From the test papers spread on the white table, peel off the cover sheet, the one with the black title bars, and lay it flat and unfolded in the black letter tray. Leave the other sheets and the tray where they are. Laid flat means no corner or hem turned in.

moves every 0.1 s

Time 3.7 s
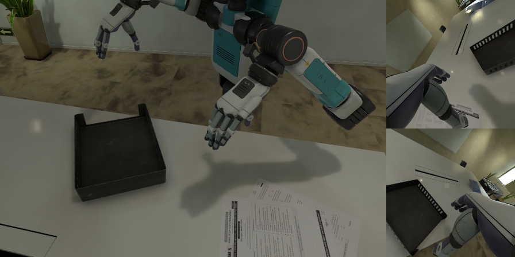C541 R445600459500600500416500446093t515490622i521603619m504605623r487605619l472601598e439571549 L522611379500600500584500554093t515510622i521397619m504395623r487394619l472399598e605613407

hold
hold
L499502499500498500500
L496506496501496500500
L494510494502493499500e499496499
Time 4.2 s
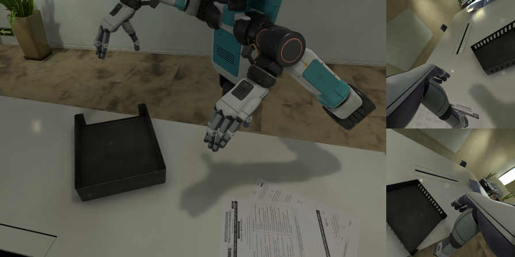C541 R445600459500600500416500446093t515490622i521603619m504605623r487605619l472601598e439571549 L522612378501600500583499556093t515510622i521397619m504395623r487394619l472399598e605613406

L493514491502490499500
L492518488502488499500
L493522486503486499500e500492499
R501499501 L494525483502484499500e500493499
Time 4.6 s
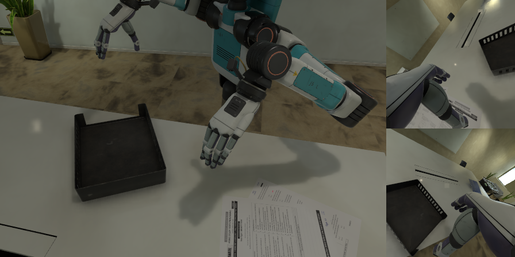C541 R445600459500600500416500446093t515490622i521603619m504605623r487605619l472601598e439571549 L518620373502600505571495570093t515510622i521397619m504395623r487394619l472399598e605610406

L496528481501482499500e500492499
L500531480500482500500e504490501
L504532480500482500500e506492502
L508533480499482499500e504492501
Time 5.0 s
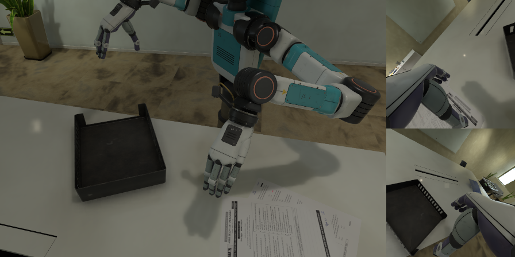C541 R445600459500600500416500446093t515490622i521603619m504605623r487605619l472601598e439571549 L518634365502600507550493586093t515510622i521397619m504395623r487394619l472398598e606607406

R500500500 L511531479498482500500e504491501
L514530481498484500500e506493502
L516528484498486500500e505494502
L516524486498487500500e506495502
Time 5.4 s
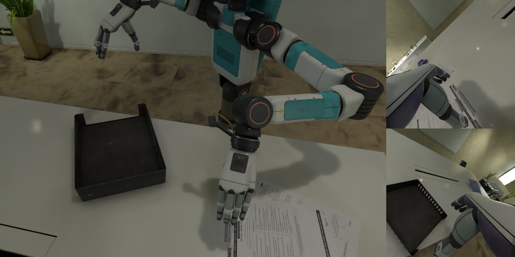C541 R445600459500600500416500446093t515490622i521603619m504605623r487605619l472601598e439571549 L524647356501600505527495596093t515510622i521397619m504395623r487394619l472398598e608604407

L515520488498489500500
L512516491498492500500
L509511494498495500500
L505505497
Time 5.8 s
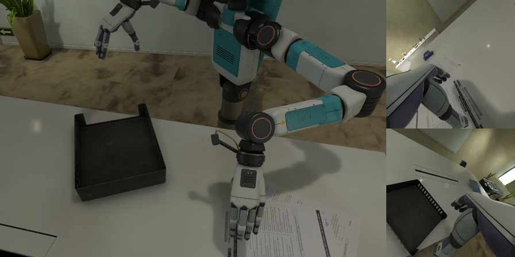C541 R445600459500600500416500446093t515490622i521603619m504605623r487605619l472601598e439571549 L529654351500600502515498599093t515510622i521397619m504395623r487394619l472398598e609603407

L503501500500499500500
L501500500
hold
hold
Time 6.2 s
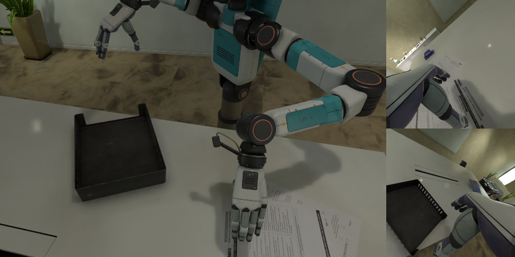C541 R445600459500600500416500446093t515490622i521603619m504605623r487605619l472601598e439571549 L529655351500600502514498599093t515510622i521397619m504395623r487394619l472398598e609602408

L500508501
L499517501
L499524501499499499500
L500526501
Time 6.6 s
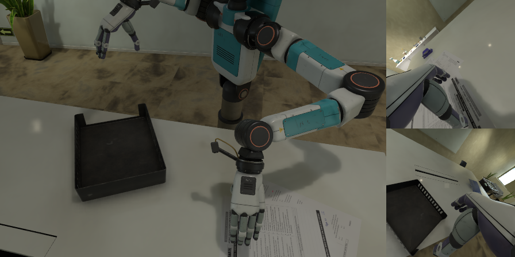C541 R445600459500600500416500446093t515490622i521603619m504605623r487605619l472601598e439571549 L529661351501600502513498599093t515510622i521397619m504395623r487394619l472398598e609604407

L499523501
L499517501
L500509501
hold
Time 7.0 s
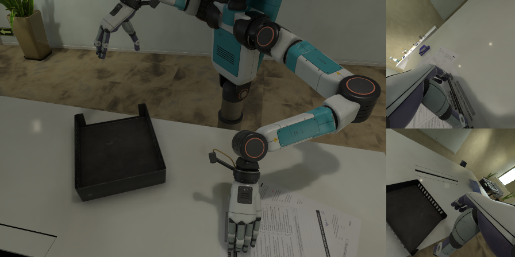C541 R445600459500600500416500446093t515490622i521603619m504605623r487605619l472601598e439571549 L529669352501600501513499599093t515510622i521397619m504395623r487394619l472398598e608607407

hold
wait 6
L500501500
L500503500
L500504501
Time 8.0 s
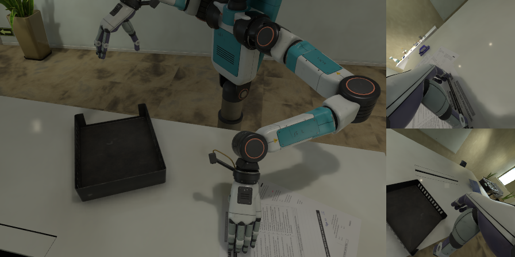C541 R445600459500600500416500446093t515490622i521603619m504605623r487605619l472601598e439571549 L529670351501600501513499599093t515510622i521397619m504395623r487394619l472398598e608607407

L500503501
L500503501
L501503500
L501503500
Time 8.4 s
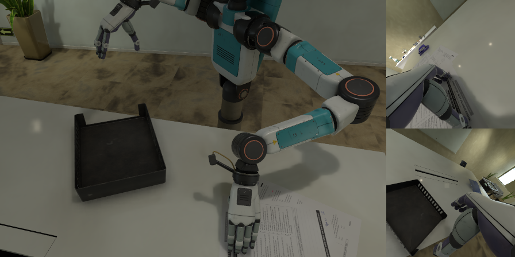C541 R445600459500600500416500446093t515490622i521603619m504605623r487605619l472601598e439571549 L529671352501600501513499599093t515510622i521397619m504395623r487394619l472398598e608608407

L500503500
L500504501
L501505501
L500500500
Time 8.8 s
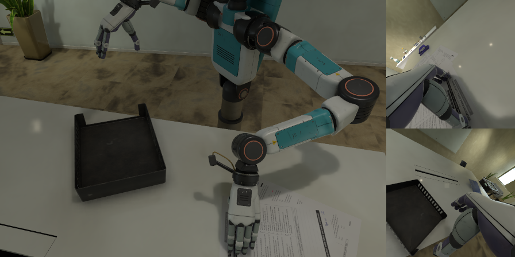C541 R445600459500600500416500446093t515490622i521603619m504605623r487605619l472601598e439571549 L529672352501600500513500599093t515510622i521397619m504395623r487394619l472398598e607608407

hold
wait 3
L501500500
hold
L501501501
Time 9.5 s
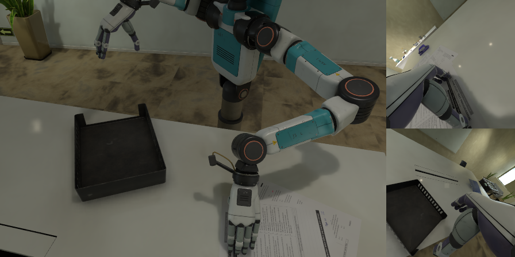C541 R445600459500600500416500446093t515490622i521603619m504605623r487605619l472601598e439571549 L529672351501600501513499599093t515510622i521397619m504394623r487394619l472398598e607608407

L501502501
Lm500501501
L500502500m500502501
hold
hold
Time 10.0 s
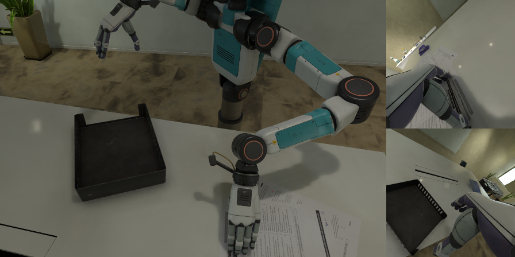C541 R445600459500600500416500446093t515490622i521603619m504605623r487605619l472601598e439571549 L529672351501600500513500599093t515510622i521397619m504395623r487394619l472398598e607608407

Lt500499500i500501500r500501500
L500503501t500495500i500504501m500505500r500504500l500503502
Lt500492500i500506502m500508500r500507500l500505503
Lt500490500i500508502m500511500r500510500l500507504
Lt500488500i500507502m500513500r500511500l501508504
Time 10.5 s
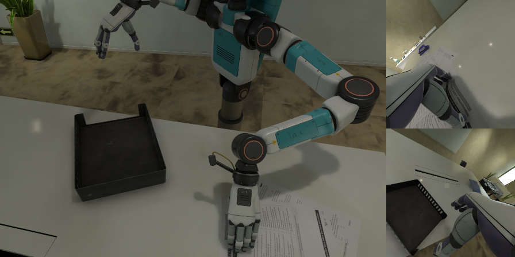C541 R445600459500600500416500446093t515490622i521603619m504605623r487605619l472601598e439571549 L529672352501600501513499599088t515504622i521403621m504399623r488402620l472403601e607608407

Lt500488500i500507502m500513500r500511500l501509503
Lt500488500i500508501m500513500r500510500l501509503
Lt500489500i500509501m500511500r500504500l500502501
Li500507500m500505500r500504500l500502501
